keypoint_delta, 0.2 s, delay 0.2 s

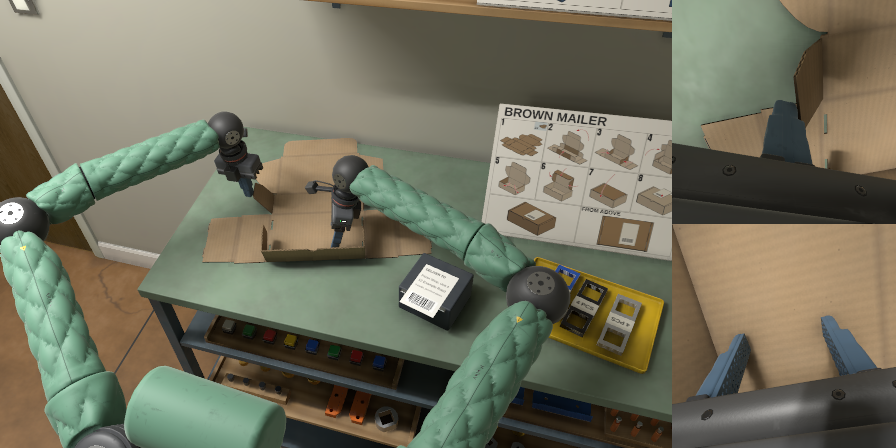R -83 1157 1061, -25 97 0, 0 0 100, 71. L -311 1105 1180, 10 100 0, 93 -9 -37, 0. Base. Camera 2100, -5 73 69, 100 7 0

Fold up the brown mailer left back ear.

R499511500499500495497500504 L553512501545487498538496502 B500500500
